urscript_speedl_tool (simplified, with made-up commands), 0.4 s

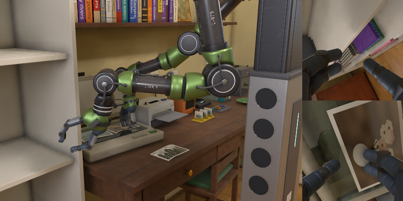R -112 479 1440, -10 98 18, -51 -21 84, 33, tips 0 -26 144, 12 23 146, -12 24 147. L -261 376 955, -77 64 0, 64 77 0, 31, tips 0 24 146, 12 -23 147, -12 -23 147. Camera 546, 0 24 97, 100 0 0

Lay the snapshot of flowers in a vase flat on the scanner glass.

right: speedl(in_tool([-0.001, -0.003, -0.002, 0.00, 0.00, 0.00]), a=5)
right: rq_move(184)
right: set_thumb([0.000, 0.004, 0.004])
right: set_index([0.000, 0.000, 0.000])
right: set_middle([0.000, 0.000, 0.000])
left: speedl(in_tool([-0.001, 0.000, -0.001, 0.00, 0.00, 0.00]), a=5)
left: rq_move(193)
left: set_thumb([0.000, 0.000, 0.000])
left: set_index([0.000, 0.000, 0.000])
left: set_middle([0.000, 0.000, 0.000])
